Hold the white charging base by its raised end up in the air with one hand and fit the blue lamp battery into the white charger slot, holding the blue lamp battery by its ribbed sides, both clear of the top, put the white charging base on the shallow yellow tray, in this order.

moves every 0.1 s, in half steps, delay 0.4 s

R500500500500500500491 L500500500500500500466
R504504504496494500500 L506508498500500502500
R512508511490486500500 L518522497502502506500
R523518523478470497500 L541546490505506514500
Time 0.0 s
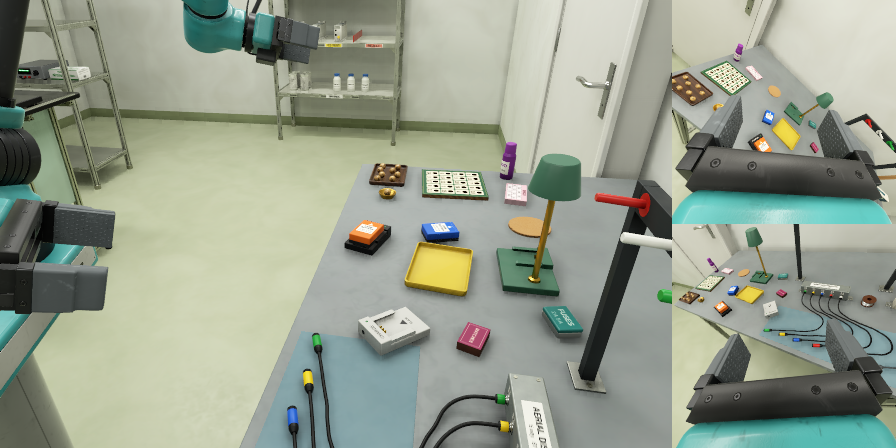C529 R449559340589531533534502406094 L490534487596524514522462410094

R534528534464454494500 L561572483509508522500
R544534538456444492500 L573588479509508528500
R544534540452442490500 L573588479509508528500
R544536538453442488500 L567580481507510526500
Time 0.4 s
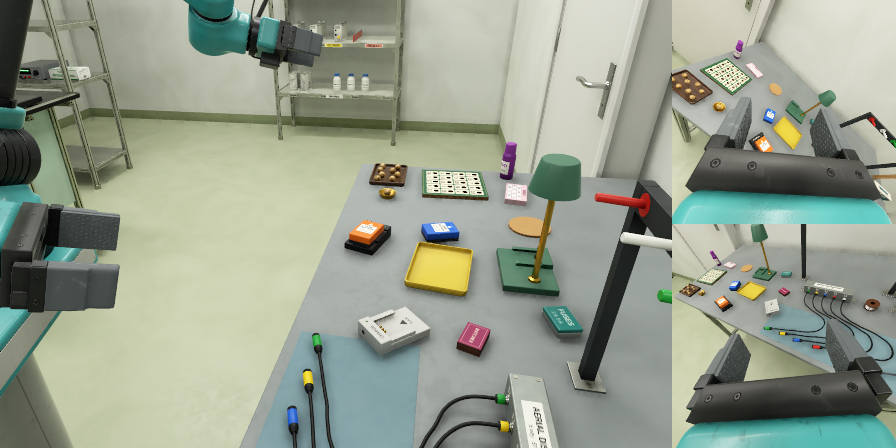C529 R451560341587532538541497409093 L493537487595527513523464410069

R542536536453442486500 L559570485507508522500
R542536536451444484500 L555562486505508520500
R542534536451446482500 L549558486505508518500
R544536536451446482500 L551558486505508518500
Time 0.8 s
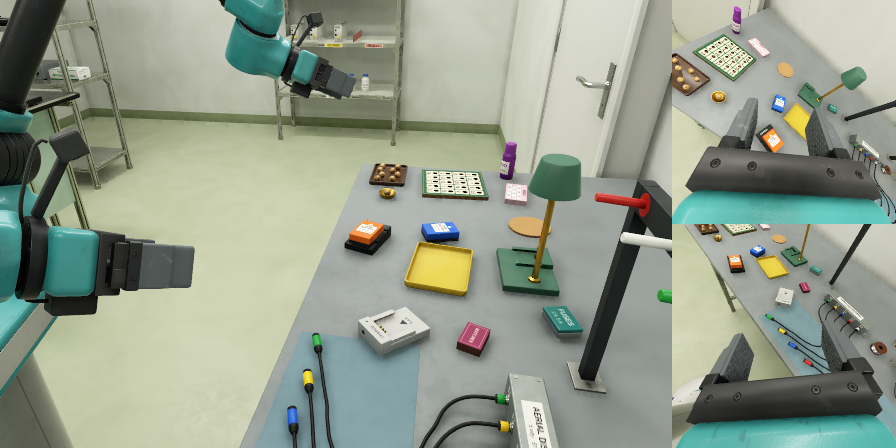C529 R459567350569543558572467439085 L508556482589545510523475406060

R544536534451446482500 L551562486505508520500
R545536532451446480500 L557568487507508522500
R545536532451446478500 L563576483507508524500
R547536532453446478500 L569584481507510526500
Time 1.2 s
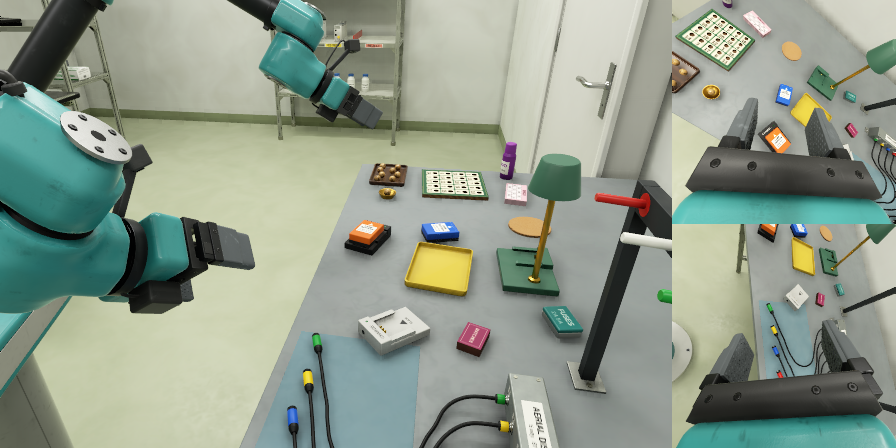C529 R469575358549558565581443490085 L520570479581558507521482404060

R547536532453446478500 L571588481509510526500
R549538530453446476500 L571592479509510524500
R549536530455444476500 L569596481507508522500
R551536532455444476500 L557590487505506516500
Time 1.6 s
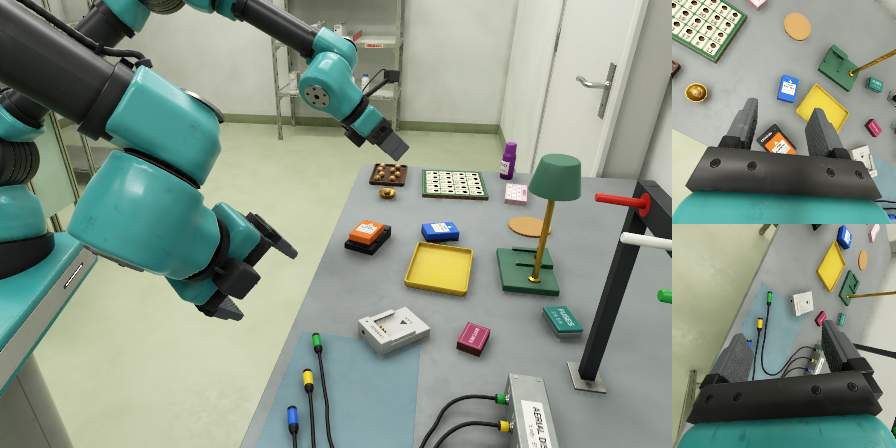C529 R479583365533575558564437544085 L533585476570571506518491402060

R553538532457444474500 L541576490504504508500
R554538535459442472500 L524554495
R556540537459442472500 L514536497500500500500
R560550539459442474500 L508518498
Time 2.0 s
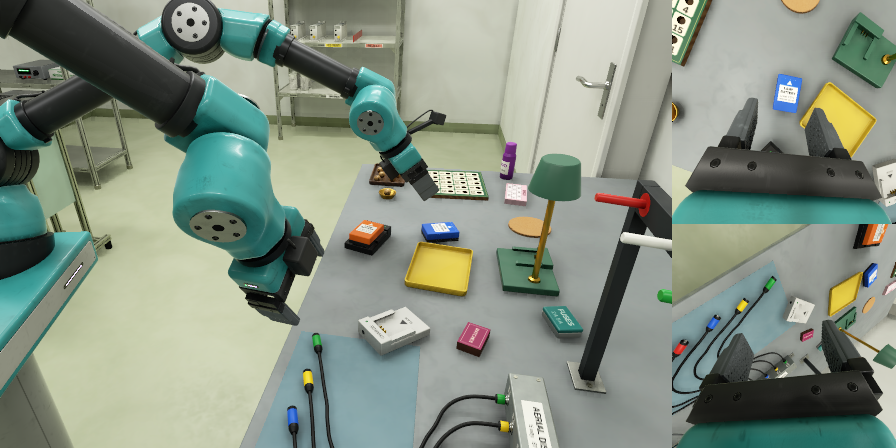C529 R490591372526587543525451584085 L548606472556583506513499401060

R566560541463442474500
R560566537473456479500 L500502498
R545566528485476487500
R527552515494490496500
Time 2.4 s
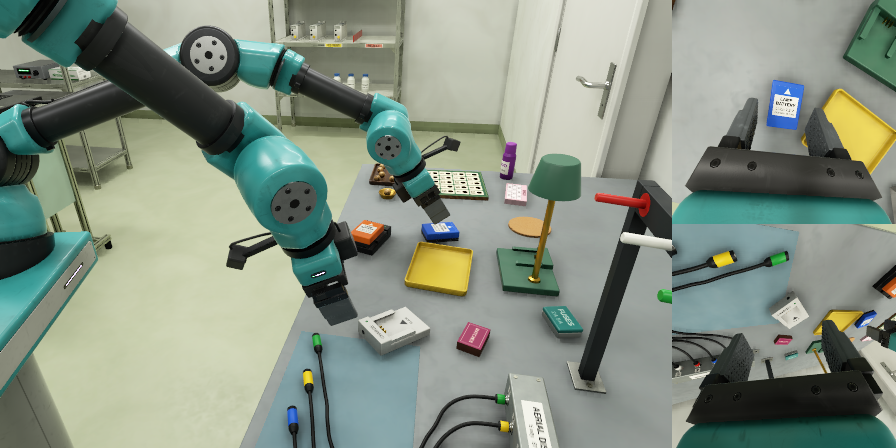C529 R502600380529592527477480595085 L553616471554584506512500401060

R516536509
R508518502
R502508498
hold
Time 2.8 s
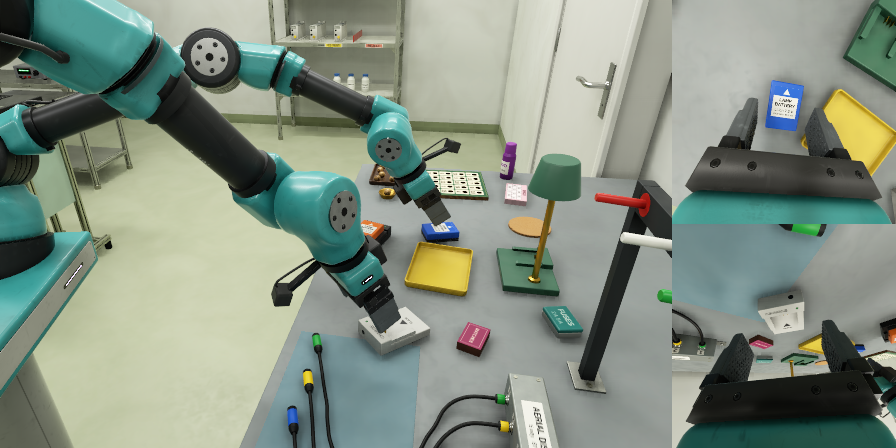C529 R513614387533592519450500586085 L554617471554584506512500401060

hold
R500500500
hold
hold
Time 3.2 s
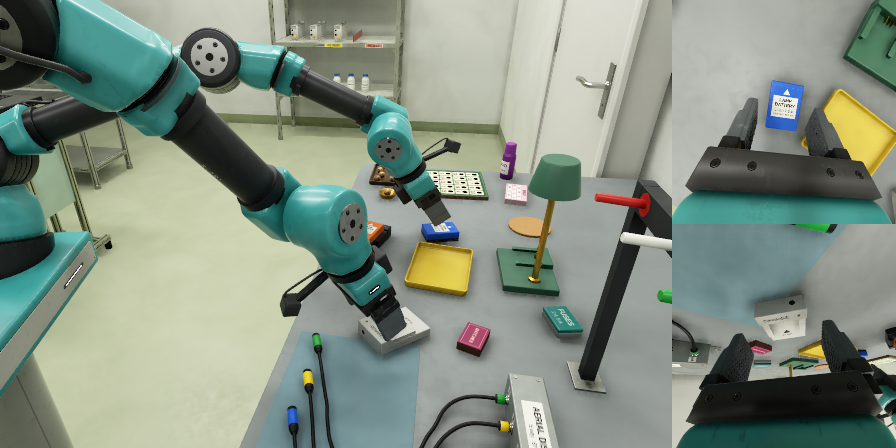C529 R515617388533592520449500586085 L554617471554584506512500401060

hold
R500506500
R500510498
R500512498
R498510500
R498512500
R500512498
R502512498500500498500
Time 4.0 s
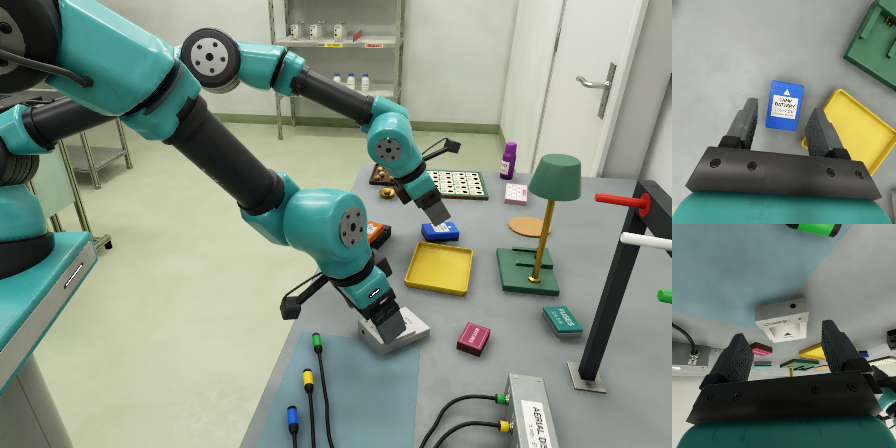C529 R515618388533592520450500586085 L554617471554584506512500401060

R500510500
R500510500
R500512500
R500512500
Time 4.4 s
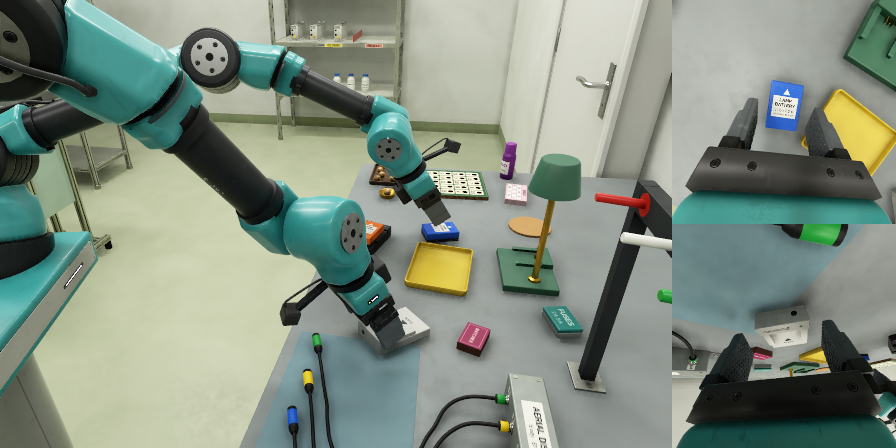C529 R515621388534592520450500586085 L554617471554584506512500401060

R500512500
R500512500
R500512498
R500512500
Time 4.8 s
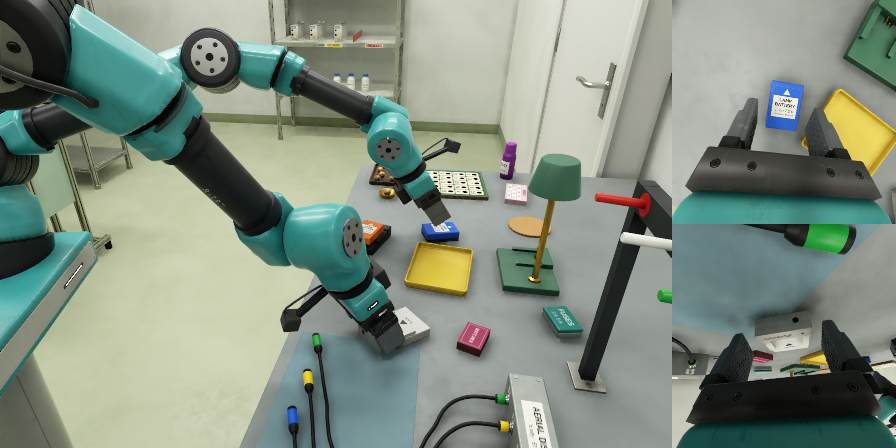C529 R515623388534592520450500586085 L554617471554584506512500401060

R500510500
R500508500
R500504500
R500502500
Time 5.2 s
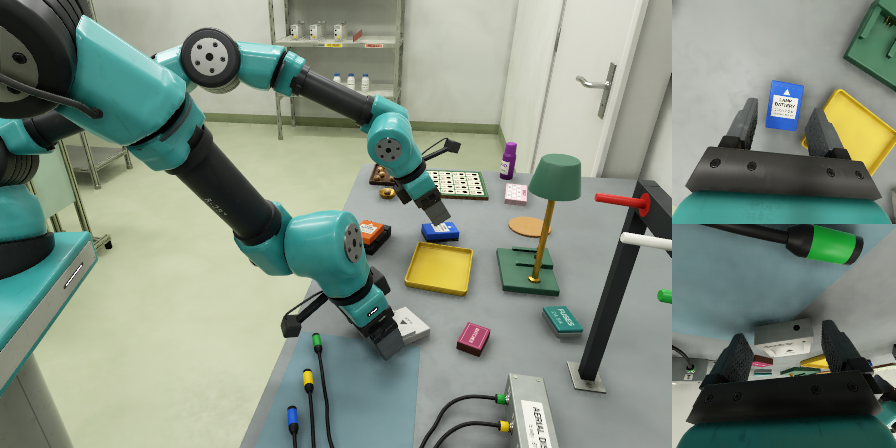C529 R515626388534592520450500586085 L554617471554584506512500401060

hold
hold
hold
R500500500500500500460
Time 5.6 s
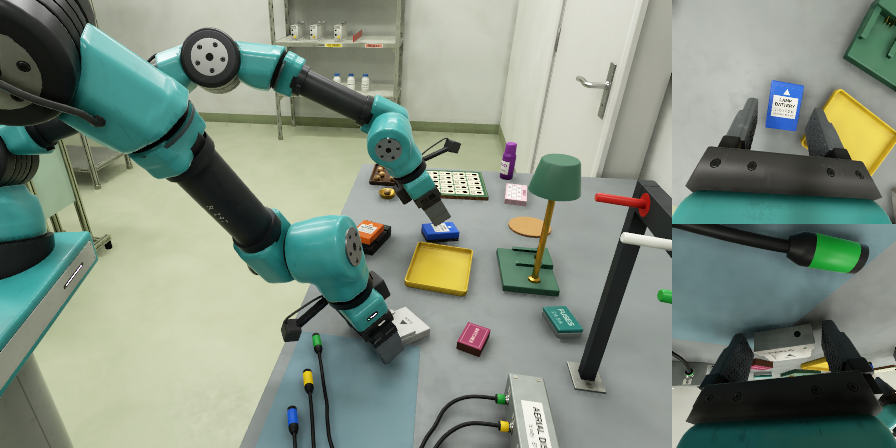C529 R514627388534592520449500586085 L554617471554584506512500401060

R500500500500500500460
R500500500500500500460
R500500500500500500460
R500500500500500500490
R500500500500500500490
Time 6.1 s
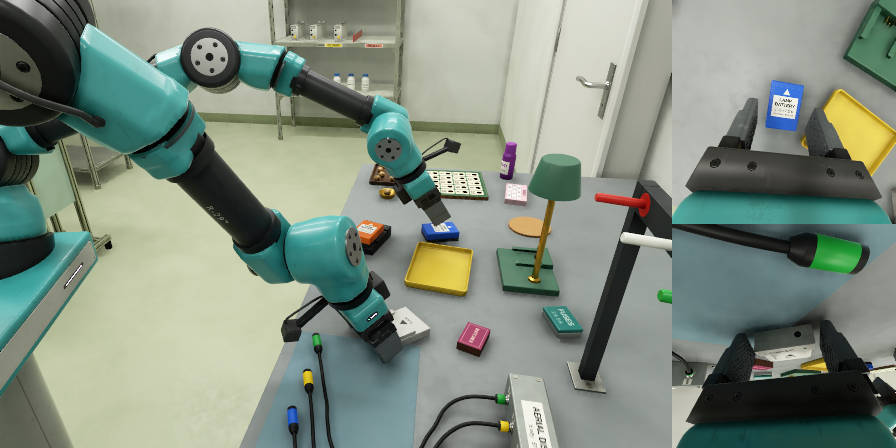C529 R514628388534592520449500586076 L554617471554584506512500401060

R500496500500500500490
R500486500
R502468502
R502446502500498500500
R500436504500494500500
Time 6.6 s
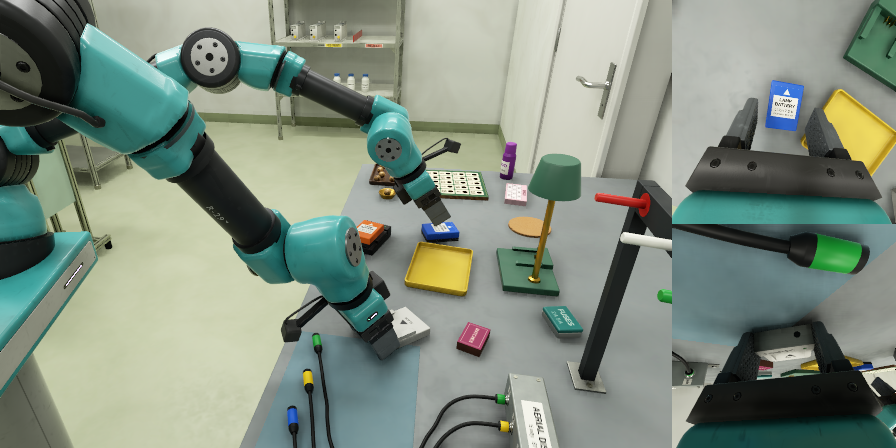C529 R514628388534592520449500586065 L554617471554584506512500401060

R497440512500488500500
R495452520500480502500
R497460526500474500500
R497470530498470500500
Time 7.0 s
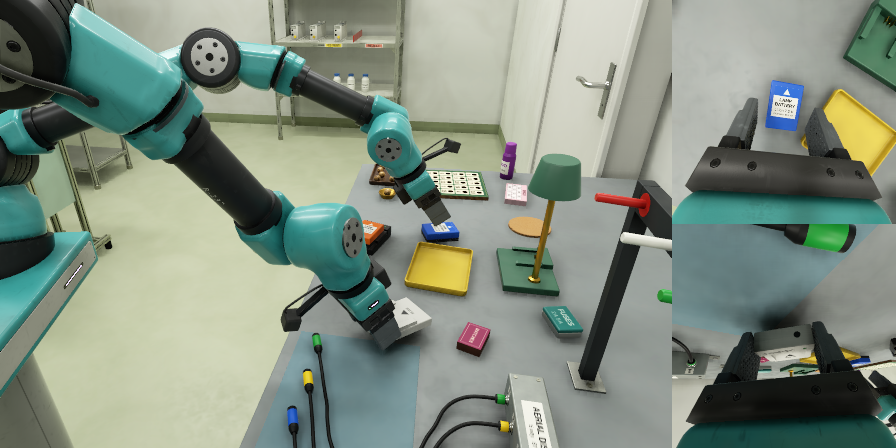C529 R515621388534592520449500586065 L554617471554584506512500401060

R494478534498466500500
R494480540500460500500
R494480544500454500500
R492480548500448500500
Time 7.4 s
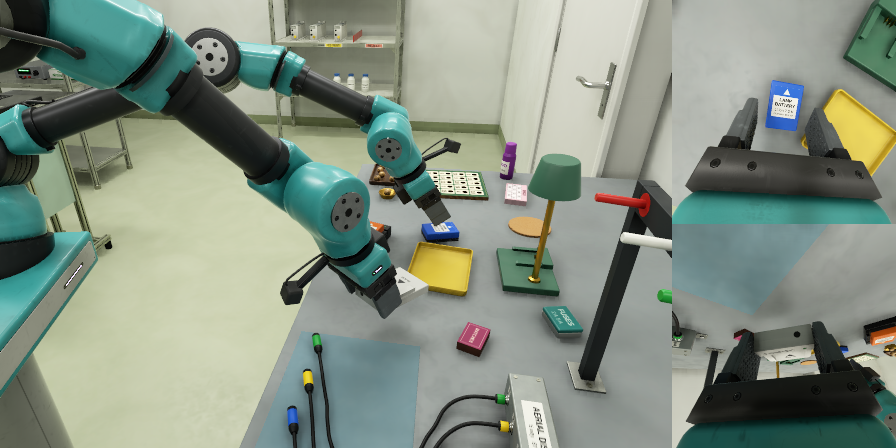C529 R514610392531592525438500578065 L554617471554584506512500401060

R492478552500444500500
R492480552500444500500
R492482544500450500500
R495486532500464500500
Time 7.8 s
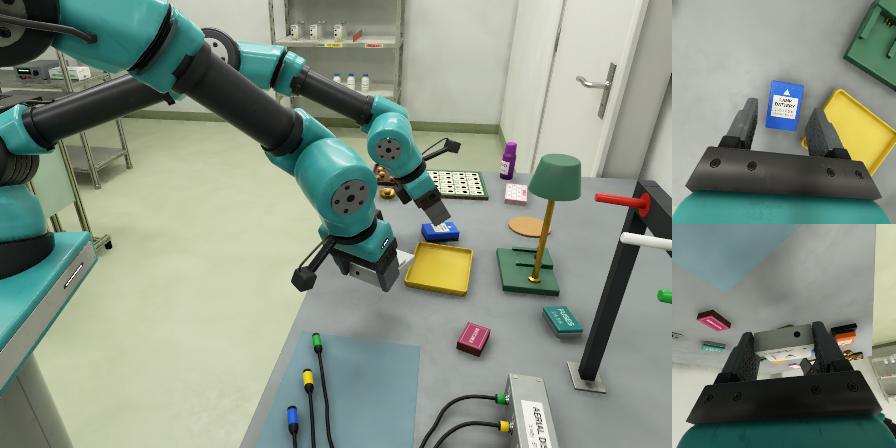C529 R513605400522592532418500557065 L554617471554584506512500401060

R497492522500476500500
R497496512500486500500
R500498504
hold
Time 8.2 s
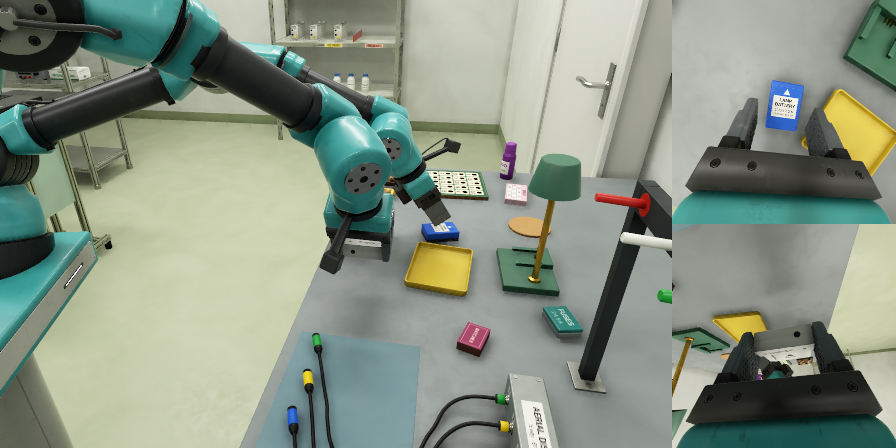C529 R511601411508592538402500519065 L554617471554584506512500401060

hold
hold
hold
R500498500 L500502500
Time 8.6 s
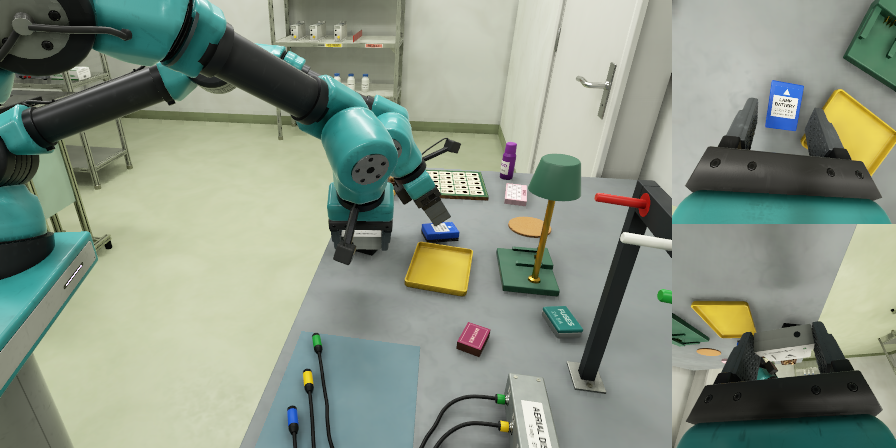C529 R510600414503592539400500507065 L554617471554584506512500401060

L500506500
L500510498
L498512498
L498512498
L500510500
L500510498
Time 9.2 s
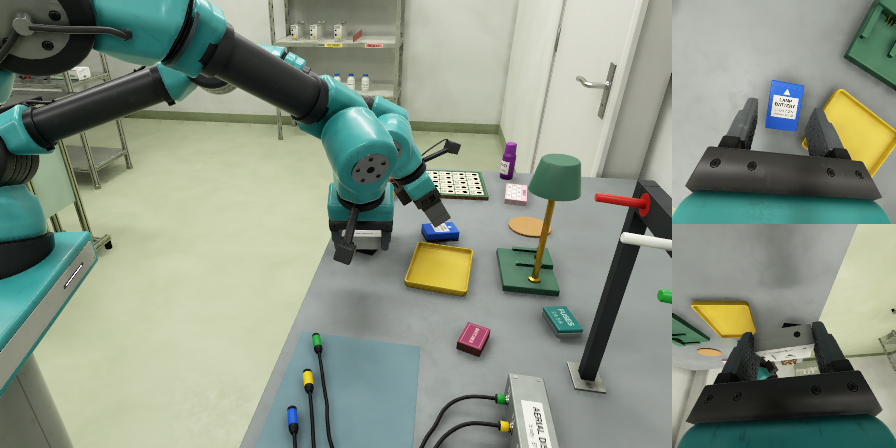C529 R510600414503592539400500507065 L554618471554584506512500401060

L500510498
L500512498
L500512500
L500512500
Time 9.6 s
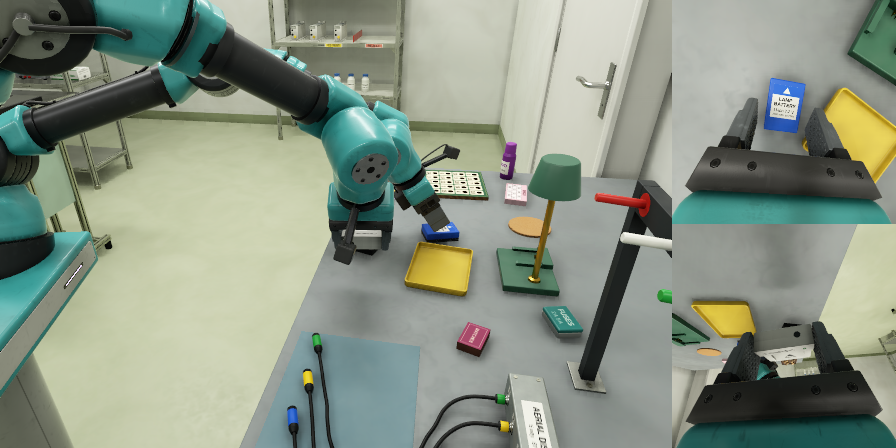C529 R510600414503592539400500507065 L553620470554584506512500401060

L500512500
L500512500
L500510500
L500510500
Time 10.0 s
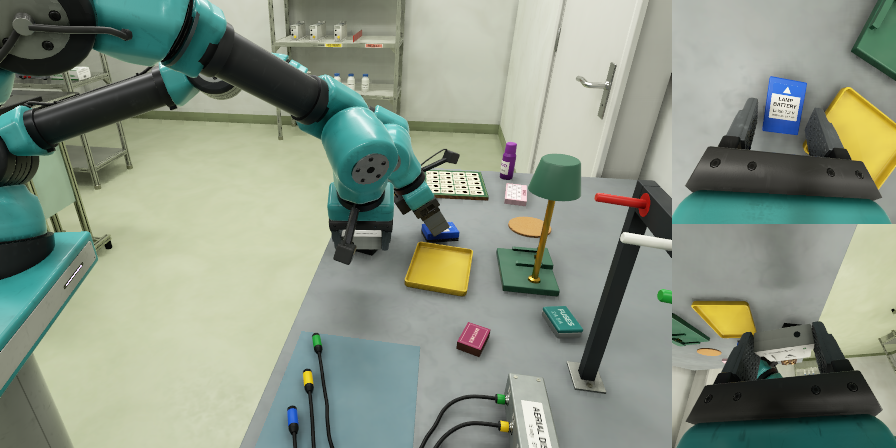C529 R510600414503592539400500507065 L553623470554584506512500401060

L500510500
L500512500
L500508500
hold
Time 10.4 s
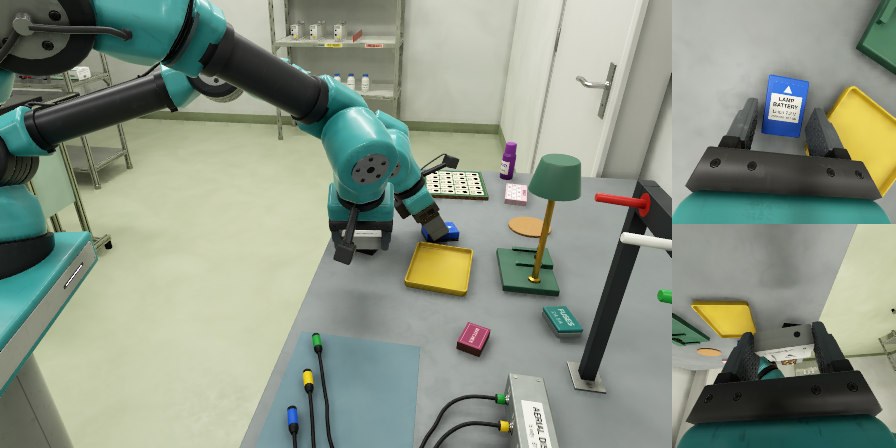C529 R510600414503592539400500507065 L553625470554584506512500401060

hold
hold
hold
L500500500500500500460
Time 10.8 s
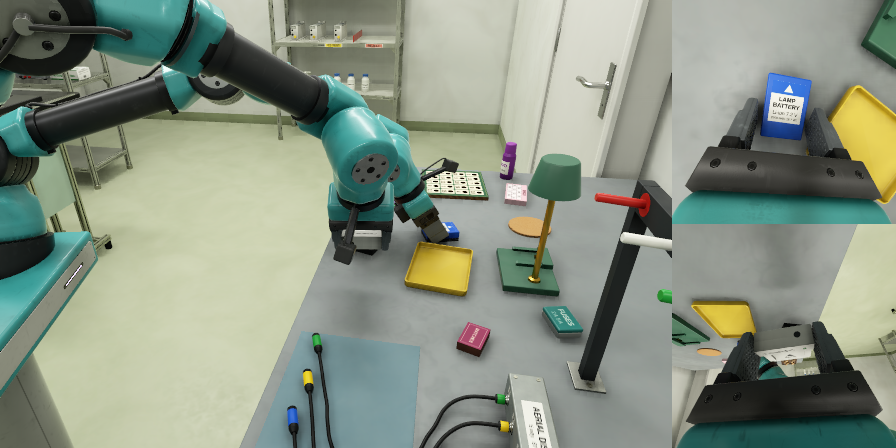C529 R510600414503592539400500507065 L553627470554584506512500401060

L500500500500500500460
L500500500500500500460
L500500500500500500460
L500498500500500500490
L500486502500500500490
L500466502502500500490
L498440500502502498500
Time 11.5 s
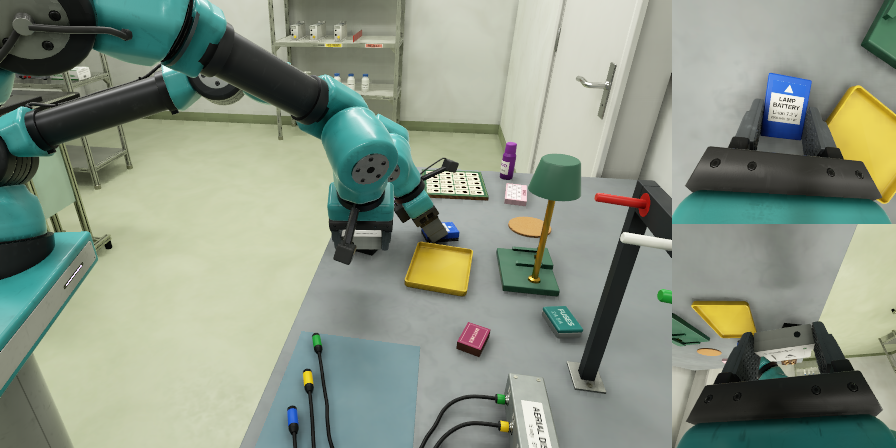C529 R510600414503592539400500507065 L553627470554584506512500401048

L494422496504506494500
L482416491515516479500
L473422485522528467500
L471446483515532469500
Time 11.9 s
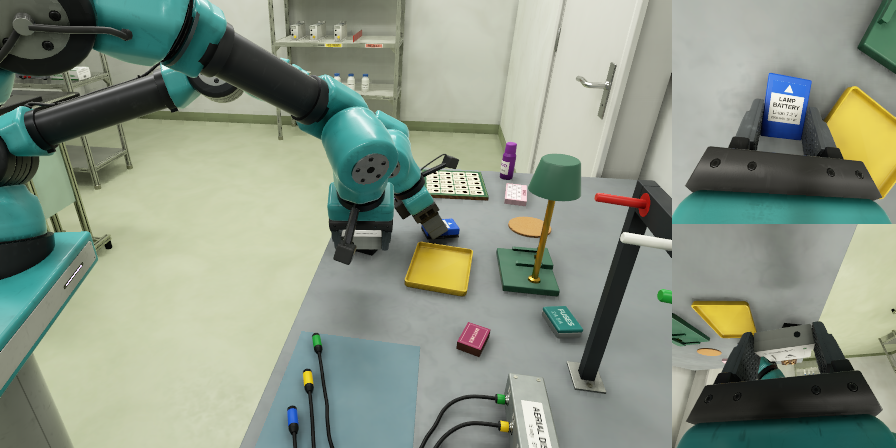C529 R510600414503592539400500507065 L553625470554584506512500401048

L475468483509530474500
L479480487507528476500
L479480487505528478500
L481484487501526484500
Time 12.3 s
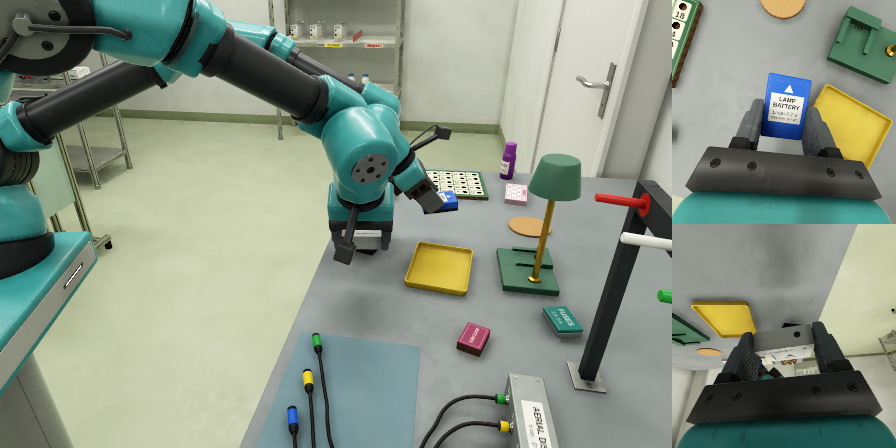C529 R510600414503592539400500507065 L550607468567574507500510400048

L483490487501524488500
L484492491500522490500
L482490489498522490500
L482490489498524490500
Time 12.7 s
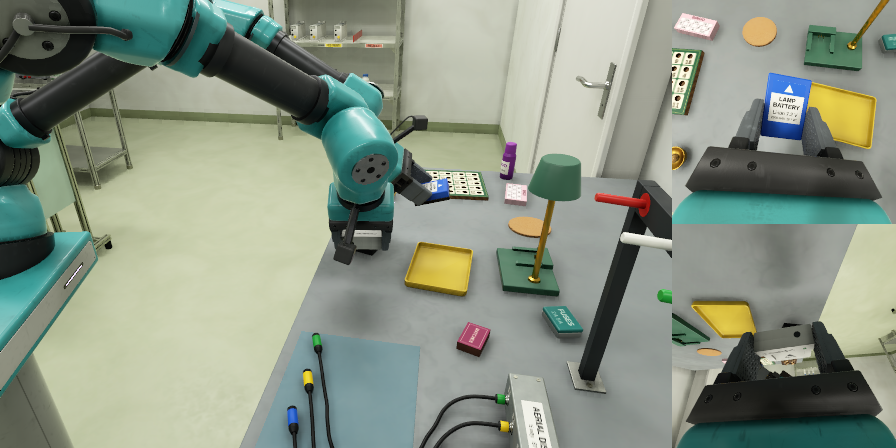C529 R510600414503592539400500507065 L545601465580560495480517403048

L481490487498528492500
L479488485498534494500
L477488485498536496500
L475490485498538496500
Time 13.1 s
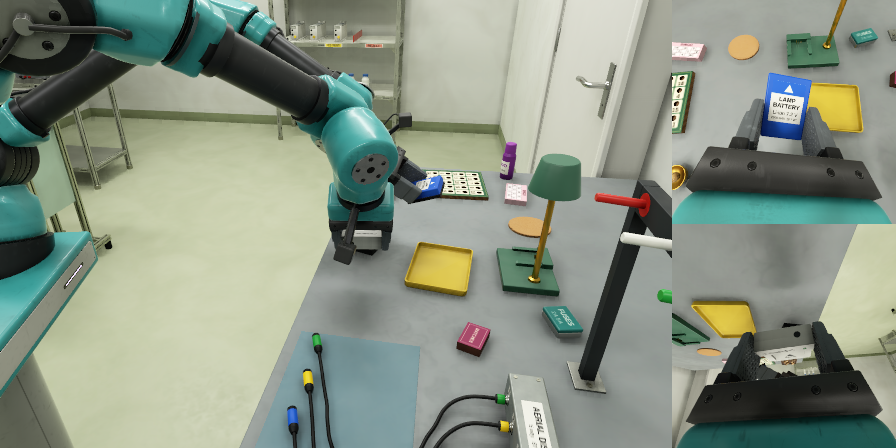C529 R510600414503592539400500507065 L541599463582553481466519408048

L469486481500546498500
L457482476504558502500
L451482474510566508500
L447484476517572517500
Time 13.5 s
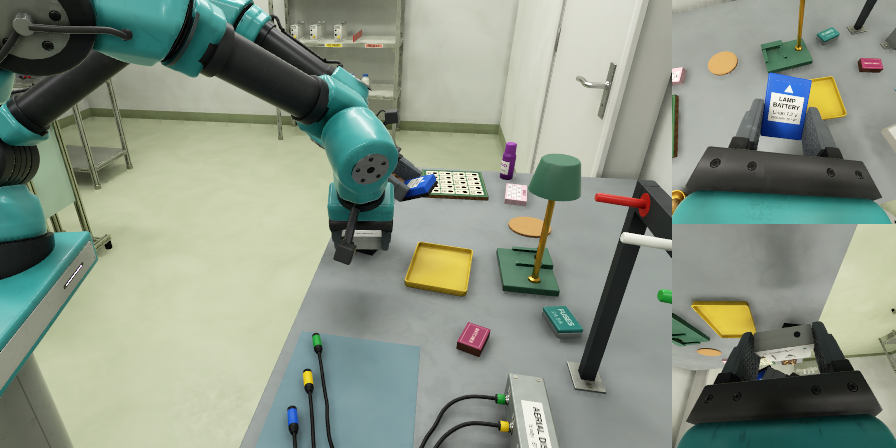C529 R510600414503592539400500507065 L536596459578549460445520419048

L445486475527570525500
L445490475537564530500
L451496472539552530500
L462502464535538526500
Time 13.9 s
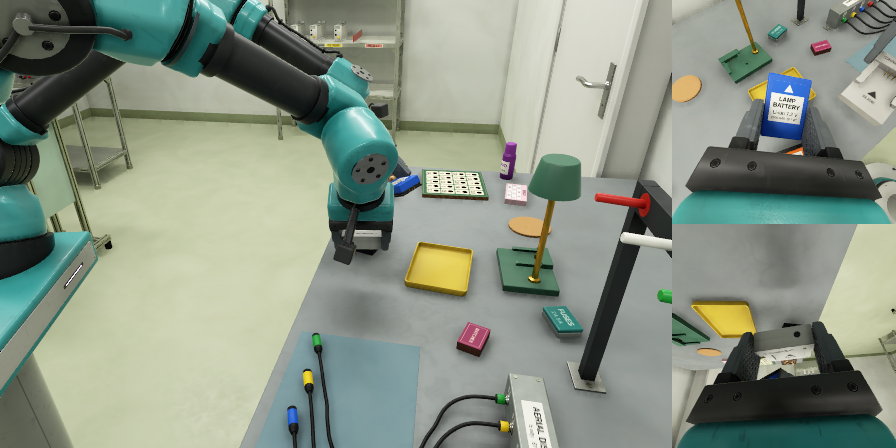C529 R510600414503592539400500507065 L528593455554551433417521448048

L476508463525524517500
L487510467512512507500
L495508480
L498504490
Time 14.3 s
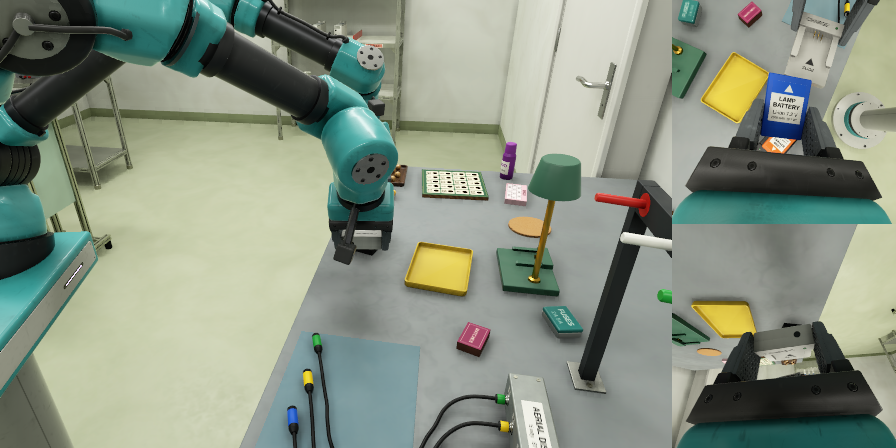C529 R510600414503592539400500507065 L516591449508574433400507496048

hold
hold
hold
hold
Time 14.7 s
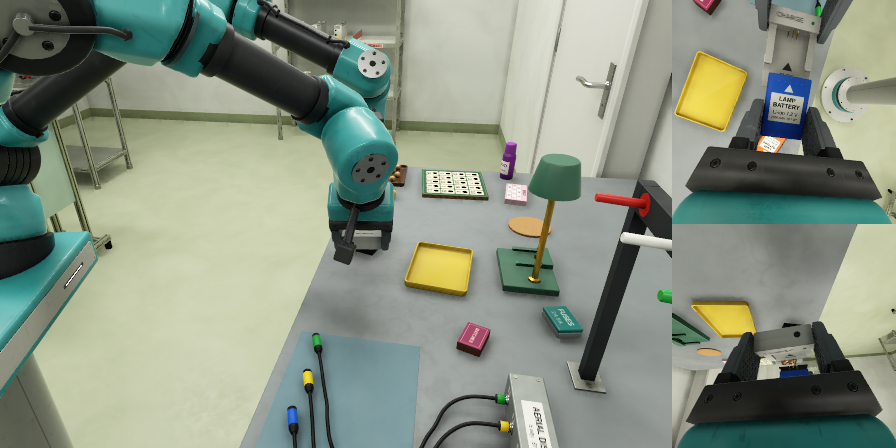C529 R510600414503592539400500507065 L512593443495582442400499507048

L502500498
L502504496
L500508494
L500510494
L502510494
L502508496
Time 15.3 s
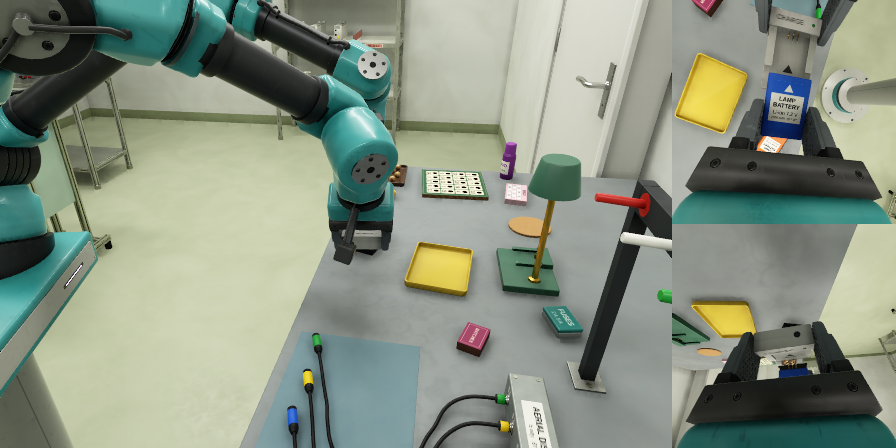C529 R510600414503592539400500507065 L513593443495581442400499507048

L500504498
hold
hold
hold
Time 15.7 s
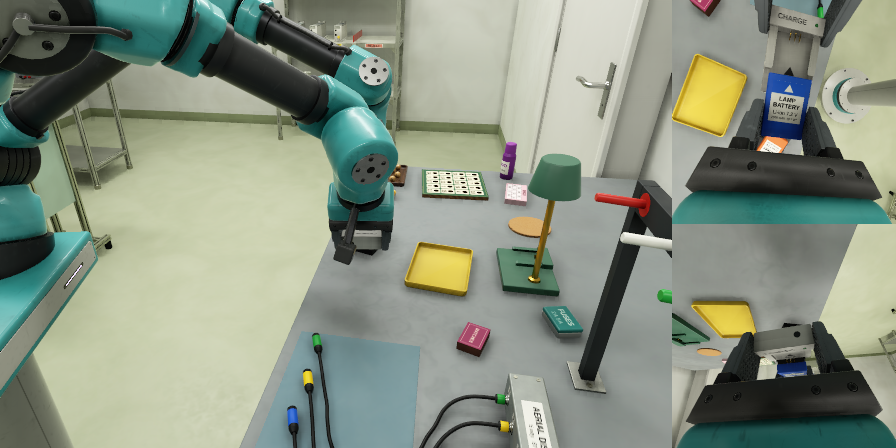C529 R510600414503592539400500507065 L513595441495581442400499508048

hold
L500500498
L500502496
L498502492
R500498500502500500500 L498502490
R500498500 L498500490
L498500490
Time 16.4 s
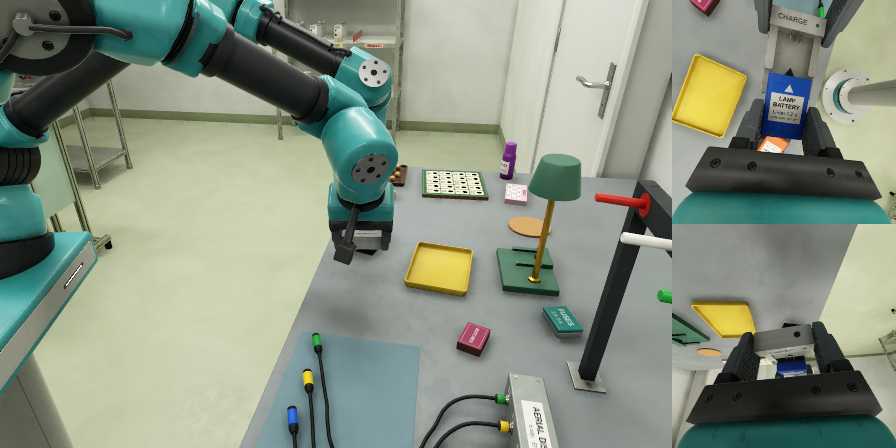C529 R510600414503592539400500507065 L513596441495581442400500507048

L499500488
L501500488
L501498486
L499500486
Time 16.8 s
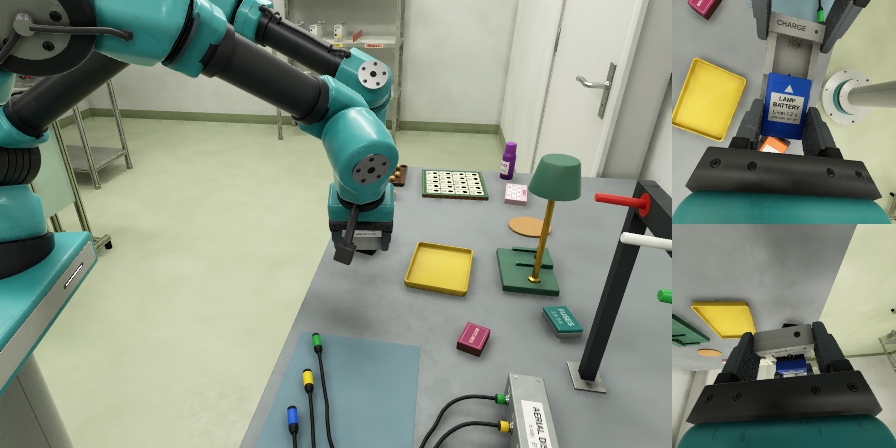C529 R510600414503592539400500507065 L513596439495581442400500507048

L499500488
L501498488
L501498488
L499500488
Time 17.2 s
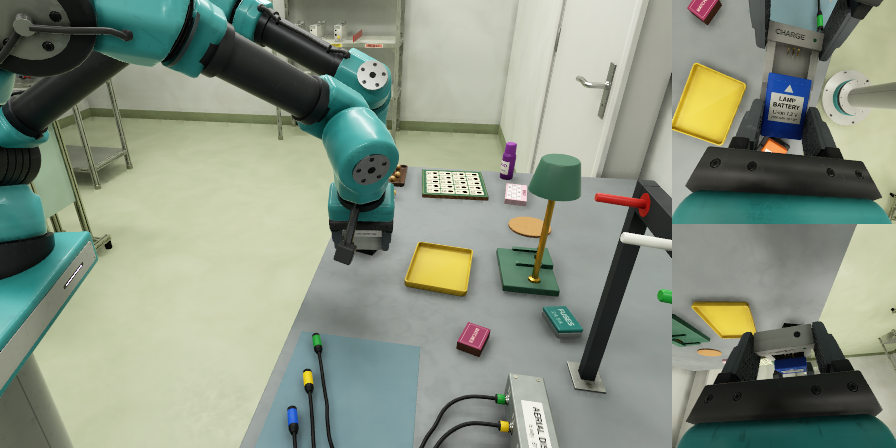C529 R510600414503592539400500508065 L512596436495582442400500508048

L498500490500498500500
L499498488
L501498488
L501500488
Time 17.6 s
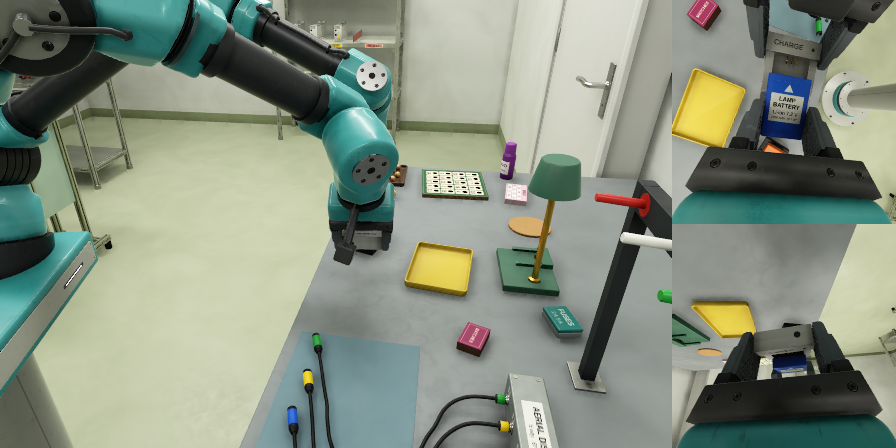C529 R510600414503592539400500508065 L512596434495581442400500508048

L501500488
L499500488
L499498488
L501498488
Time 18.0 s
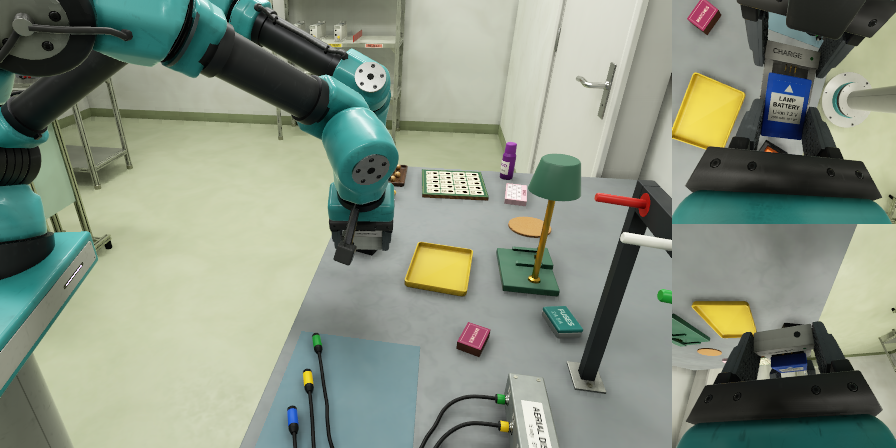C529 R510600414503592539400500508065 L512596431496582442400500507048

L501500486
L499500484
L499500482
L499500480
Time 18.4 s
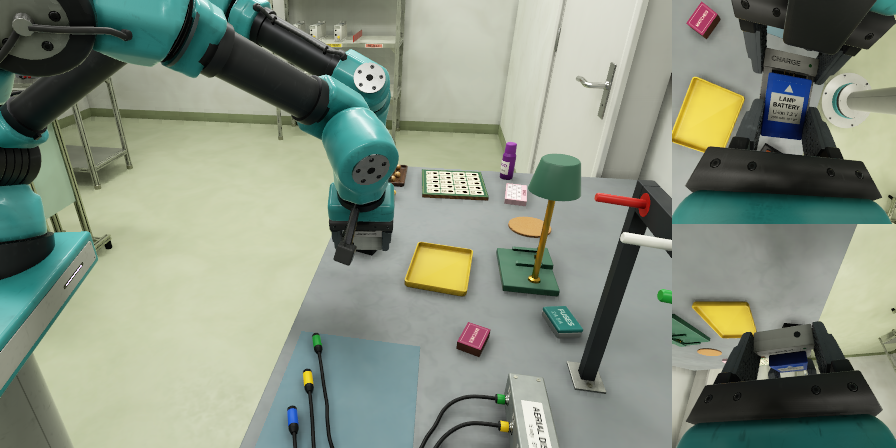C529 R510600414503592539400500508065 L512595429496582443400500507048

L499500480
L497500478
L499502478
L499500476
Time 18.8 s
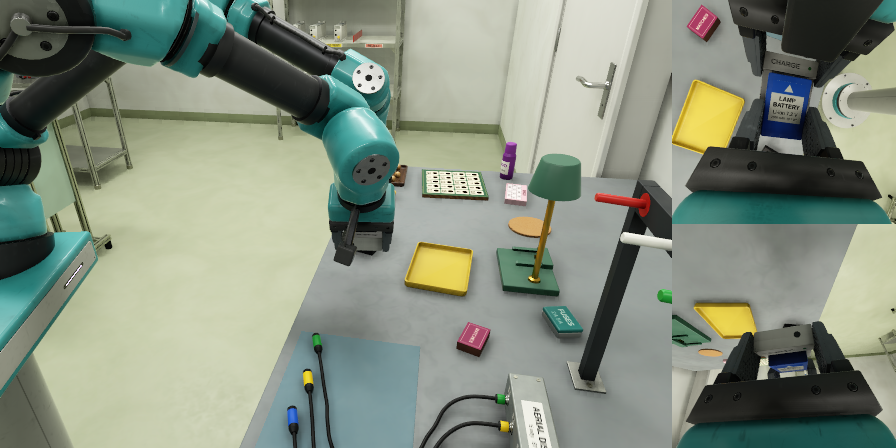C529 R510600413503592539400500508065 L512595428496582443400500507048

L497502476
R500500500500500500500 L500500500500500500500
L500502502498500500500
hold
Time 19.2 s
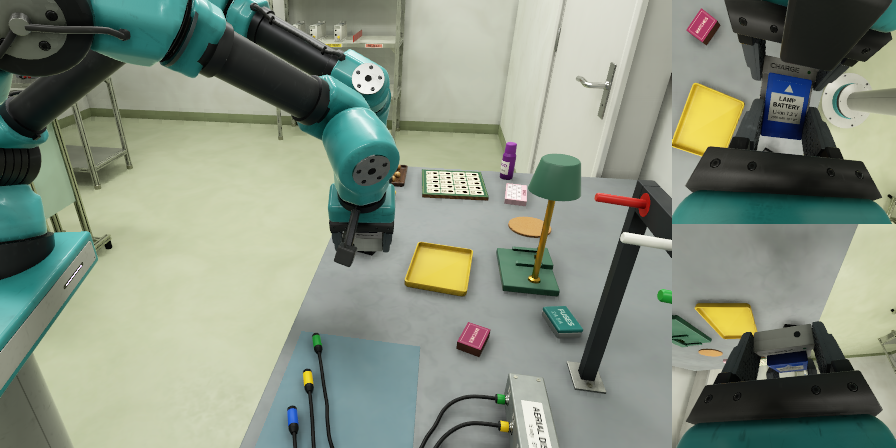C529 R510600412503592539400500507065 L512595426496582444400500507048

hold
hold
hold
L500500500498500500500
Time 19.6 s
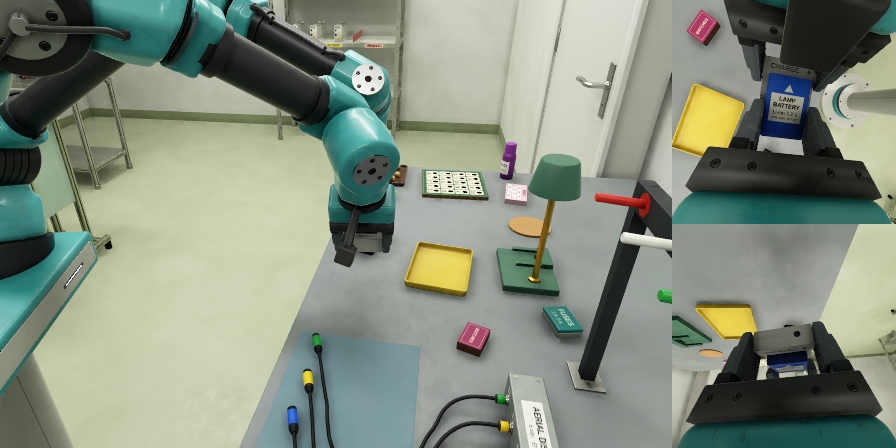C529 R510600412503592539400500507065 L512595426496582443400500507048

L500500502
R500498500 L500500504498500500500
hold
L500500504
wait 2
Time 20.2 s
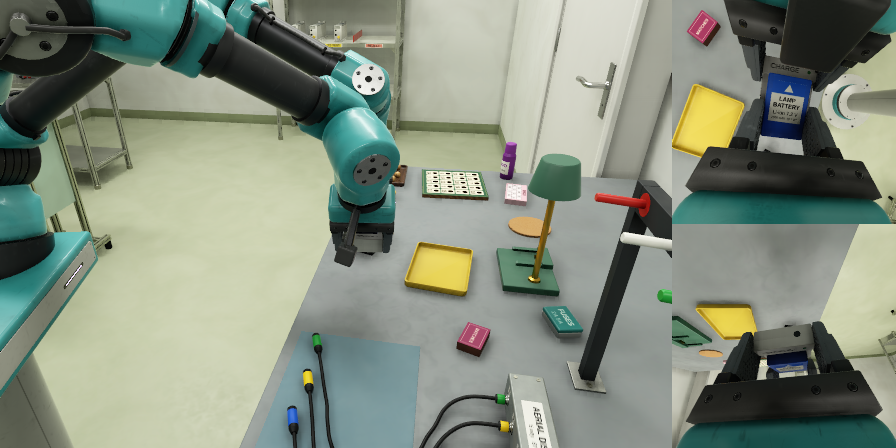C529 R510600412503592538400500507065 L512595426496582443400500507048

hold
hold
hold
L500500500
hold
hold
hold
L500500500
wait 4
L500500500500500500518
hold
hold
hold
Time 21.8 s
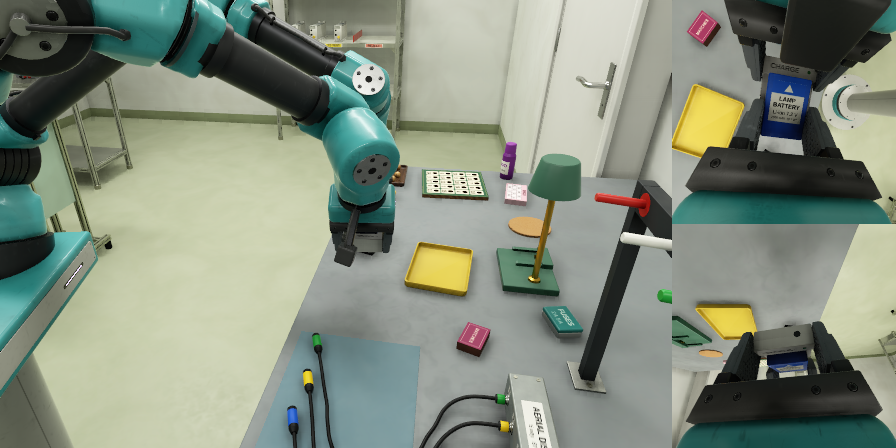C529 R510600412503592538400500507065 L512595426496582442400500507048

hold
hold
L500496508
L501488522
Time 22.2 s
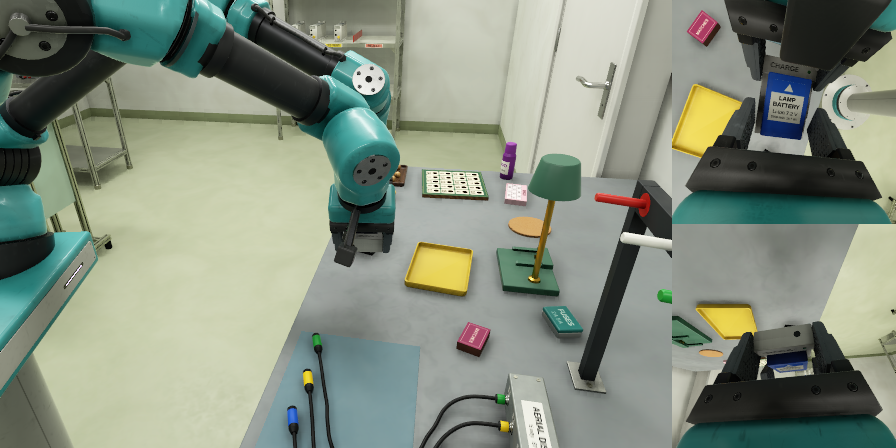C529 R511600412503592538400500508065 L512595426496582442400500507066

L502472544
L503454568
L503446576
L501452564
L498466548
L499478530
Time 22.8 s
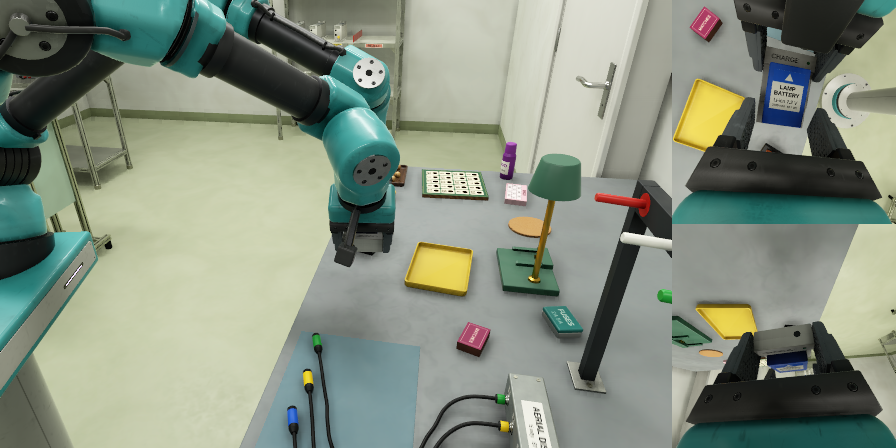C529 R511600412503592538400500508065 L512593430496582442400500507066

L499488516
hold
L500500502
hold
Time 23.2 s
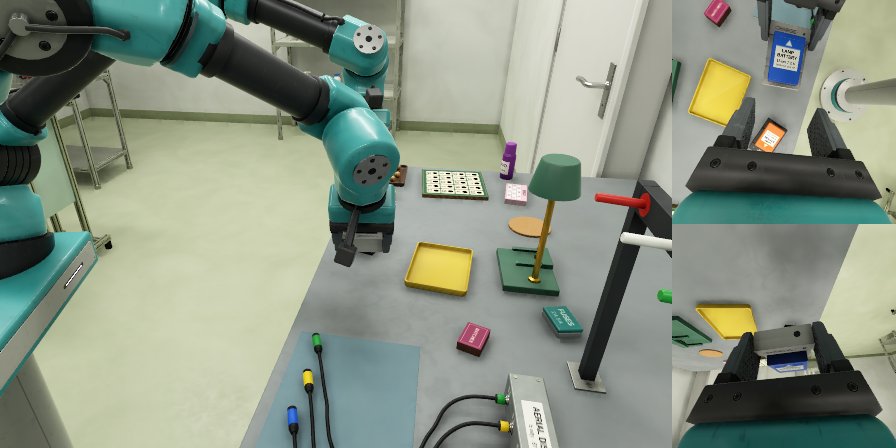C529 R510600412503592538400500508065 L512582444496582442400500507066

hold
R512502507502502500500
R529506513502506500500
R557514525504512500500
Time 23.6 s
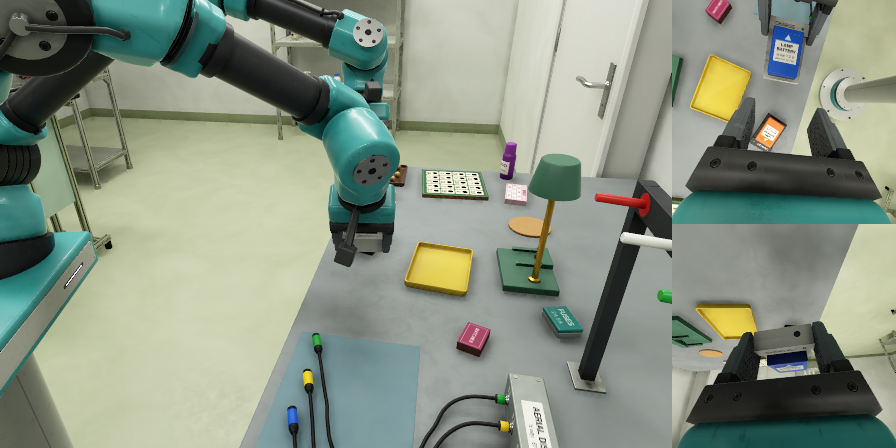C529 R510600412503592538400500508065 L512581447496582442400500507066

R580520536504518498500
R590524540504520498500
R590526540506518498500
R586538538506516498500
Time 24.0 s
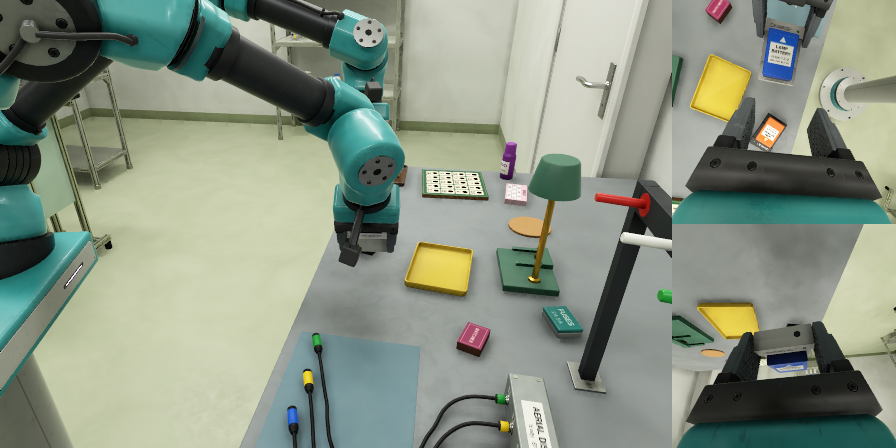C529 R513600413503592539400500510065 L512581447496582442400500507066

R575550533504514496500
R553558524502510496500
R531554515
R518540507
